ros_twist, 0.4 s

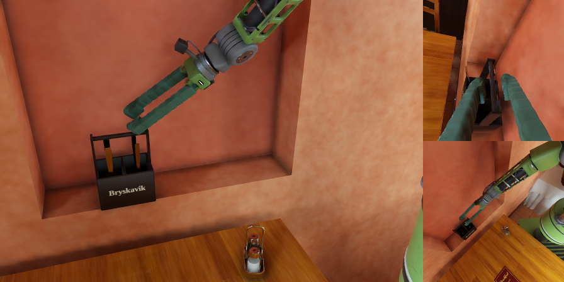R 43 842 241, -34 72 -61, 63 65 42, 32. Camera -680 247 644, 79 41 -45, 46 -89 0

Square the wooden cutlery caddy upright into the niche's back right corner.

twist: {linear: {x: -0.032, y: 0.071, z: -0.082}, angular: {x: 0.01, y: 0.01, z: -0.01}}
gripper: {position: 0.028}
